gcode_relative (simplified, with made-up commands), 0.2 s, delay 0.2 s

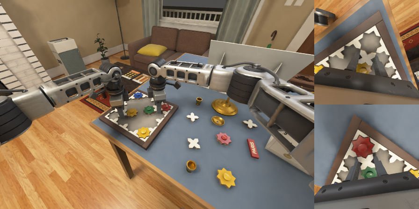R 545 -96 29, 0 0 -100, -100 -2 0, 40. L 542 77 28, 0 0 -100, 100 3 0, 40. Base. Camera 122 -15 441, 73 -13 -67, -18 -98 0

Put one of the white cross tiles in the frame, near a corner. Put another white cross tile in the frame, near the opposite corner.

T1 G91 G1 X0.0 Y-0.1 Z-2.0 A0.0 B0.0 C0.0 S30.4
T2 G91 G1 X-0.1 Y0.2 Z-1.3 A0.0 B0.0 C0.0 S0.4
